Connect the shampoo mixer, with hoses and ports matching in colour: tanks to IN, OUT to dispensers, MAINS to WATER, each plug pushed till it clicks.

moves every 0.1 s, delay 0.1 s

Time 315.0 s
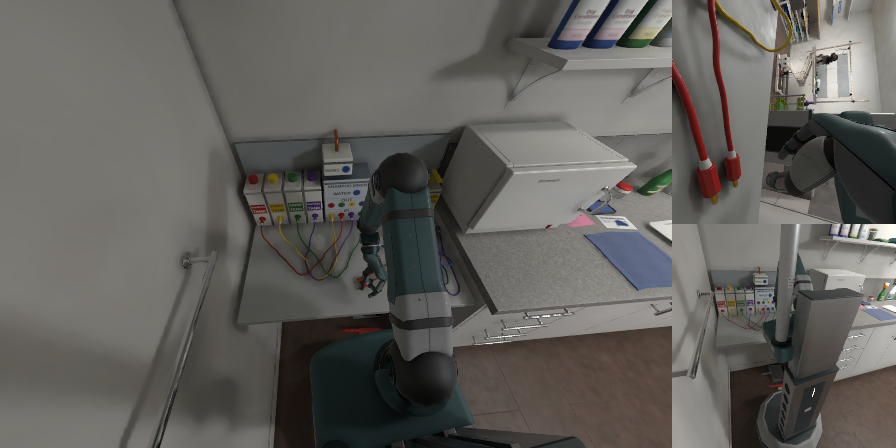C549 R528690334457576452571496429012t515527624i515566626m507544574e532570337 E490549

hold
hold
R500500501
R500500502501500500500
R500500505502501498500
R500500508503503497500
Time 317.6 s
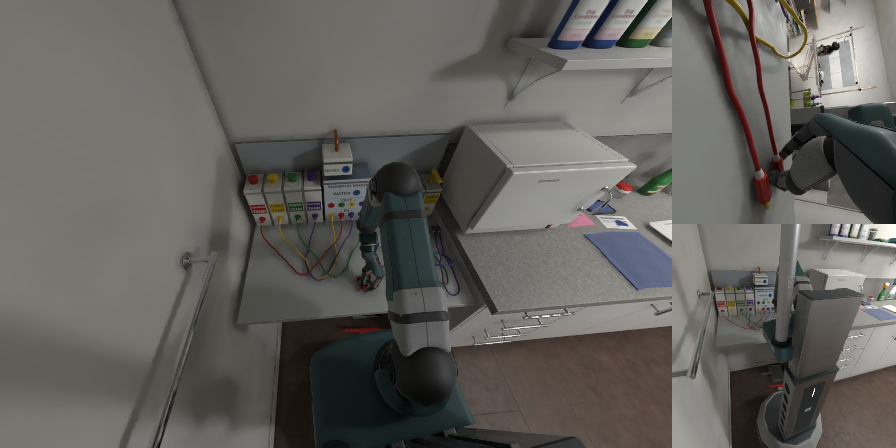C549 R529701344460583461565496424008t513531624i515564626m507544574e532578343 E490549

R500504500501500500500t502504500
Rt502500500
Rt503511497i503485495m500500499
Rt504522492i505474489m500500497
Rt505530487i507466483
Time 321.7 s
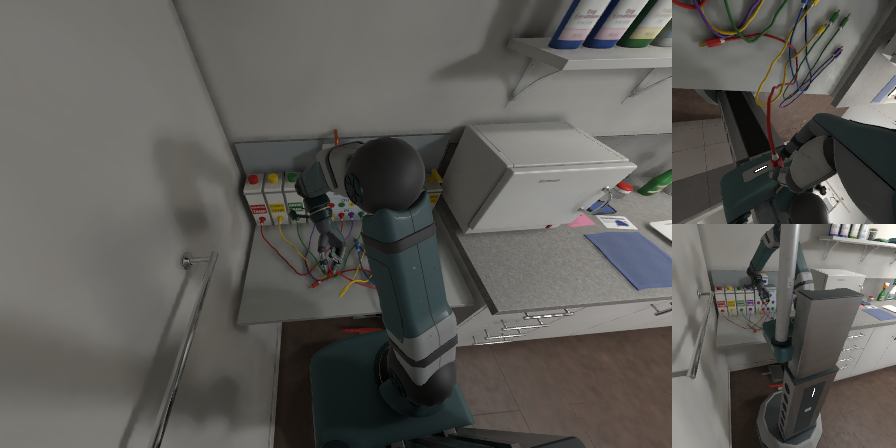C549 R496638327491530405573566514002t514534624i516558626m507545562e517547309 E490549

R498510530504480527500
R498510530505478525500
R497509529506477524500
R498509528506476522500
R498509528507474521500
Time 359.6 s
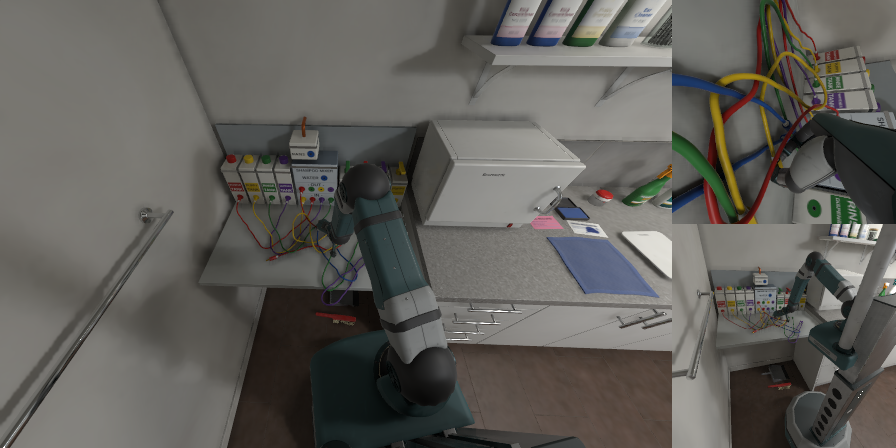C549 R495699412531579553416497554003t515533624i517559625m507544569e516576338 E490549

Rm500500497
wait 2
R500499500t504526489i503476489m500500497
R499497500t505530487i504473487
R499491501m500501498
R498484503500499499500m500501499
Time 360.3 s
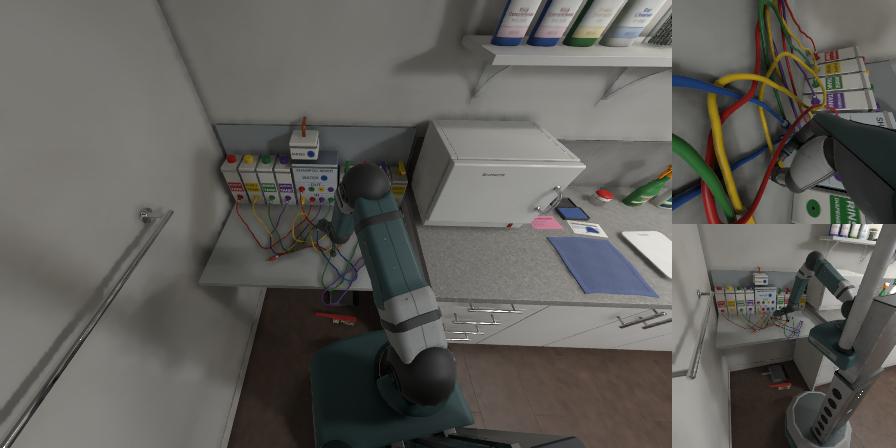C549 R495698412531579553416497554002t515534624i516558625m507544563e516574337 E490549

R495474508498496495500
R492466514495492489500
R489465520492487484500
R487467523491483481500
R486472525490481480500
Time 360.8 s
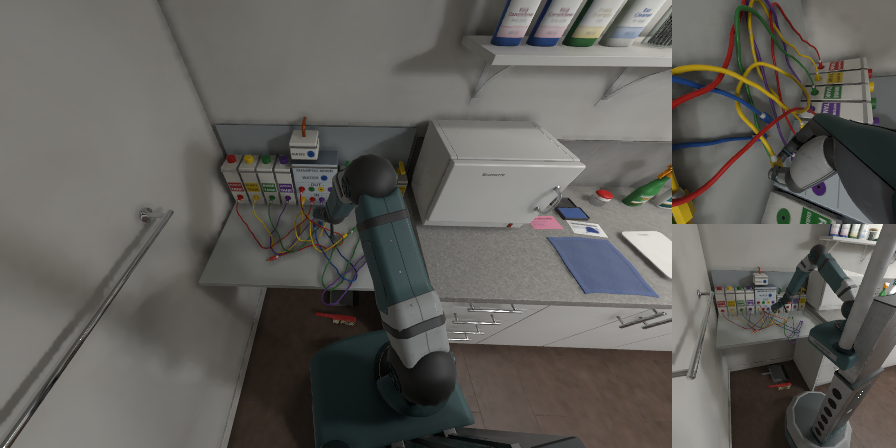C549 R491684419538576552410516542002t516534624i516558625m507545563e516567332 E490549

R486474526489480480500
R486478529488479481500
R486483531488480483500
R485491534491483487500
R486499534494488492500
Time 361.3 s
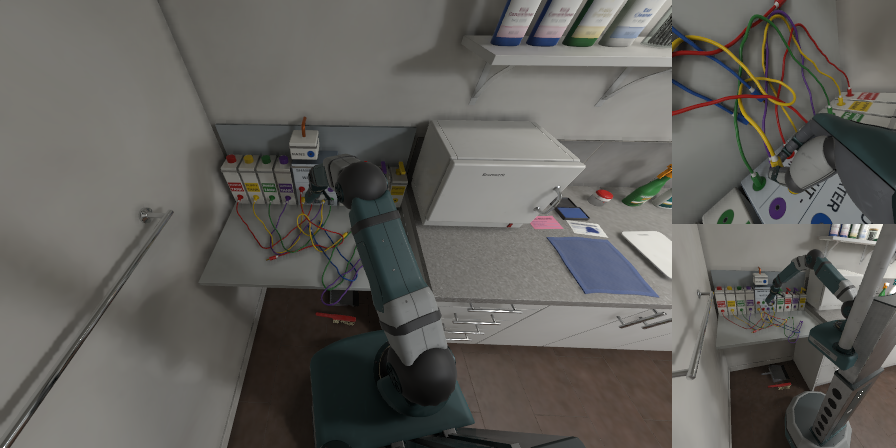C549 R484672434544572553414550503002t516534624i516558625m507545563e513573335 E490549

R490507526497494496500
R495511516
R499508507
hold
hold
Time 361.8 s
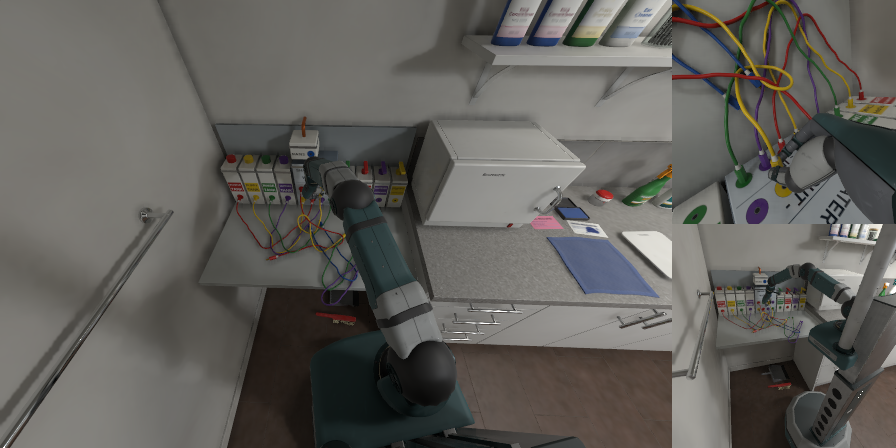C549 R481676443544572554417555494002t516534624i516558625m507545563e510590342 E490549

hold
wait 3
R500499501
hold
R501499501
hold
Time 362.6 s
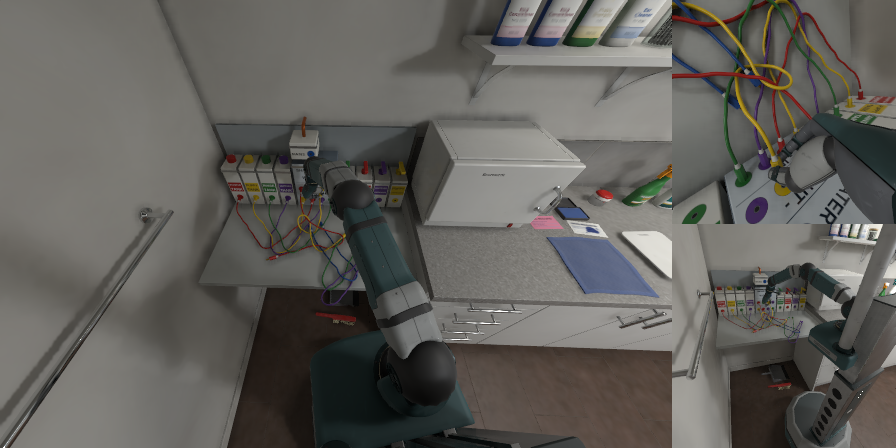C549 R481676443544572554417555494002t516534624i516558625m507545563e510590343 E490549

R501498501
R501498501
R501499501500501500500
R501499501
hold
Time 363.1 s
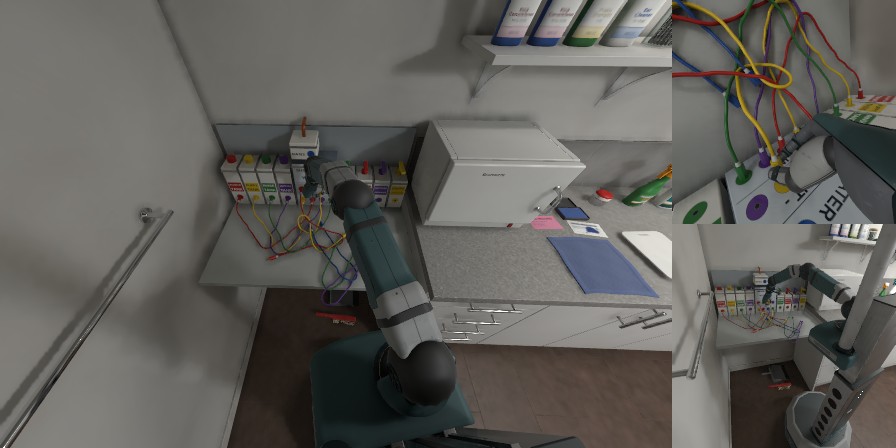C549 R481675444544572554417555495002t516534624i516558625m507545563e511590343 E490549

R500500502
R500501503
R500501503
R500501503
R499501504
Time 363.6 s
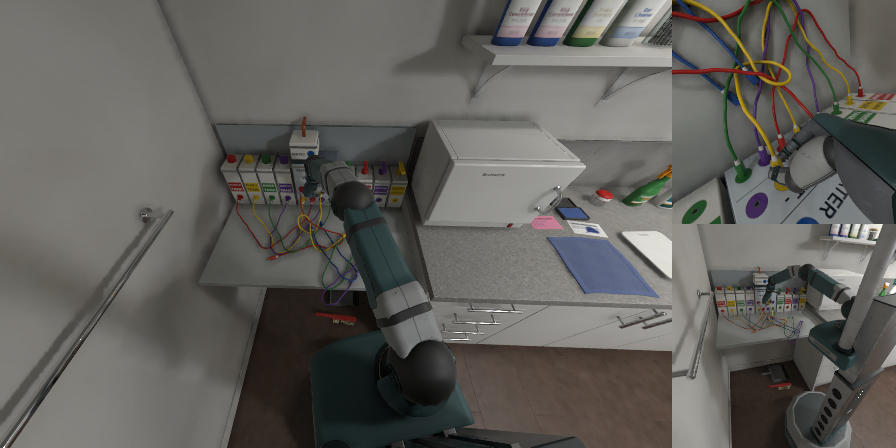C549 R481675445544572553417555495002t516534624i516558625m507545563e511591343 E490549

R500500504
R500498505
hold
R501499504
hold
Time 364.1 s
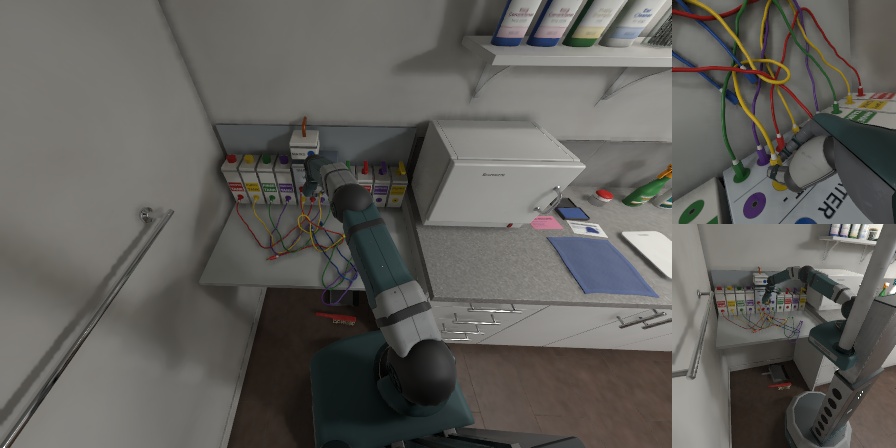C549 R481675446544572553417555495002t518534624i516559625m507545563e511594344 E490549

hold
hold
R501500501
R500500498t500529487
R500500497
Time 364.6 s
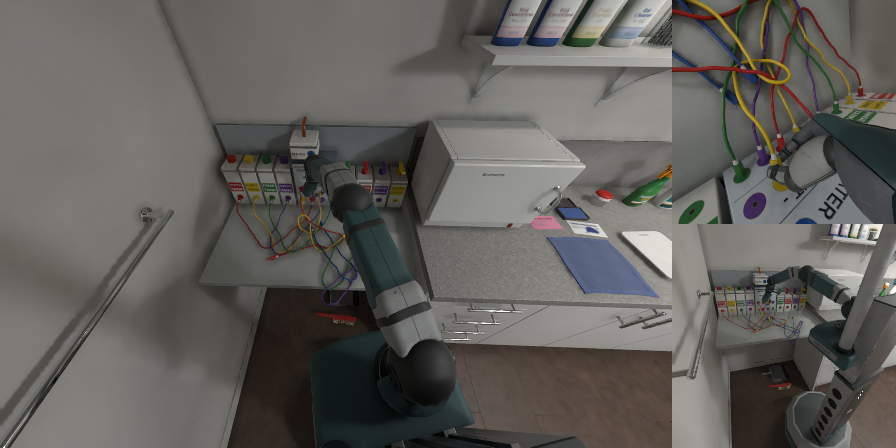C549 R481675446544572553417555495002t518534624i516559625m507545563e511593344 E490549

R500500496
R500500495
R500500495
R500500497500500500500
hold
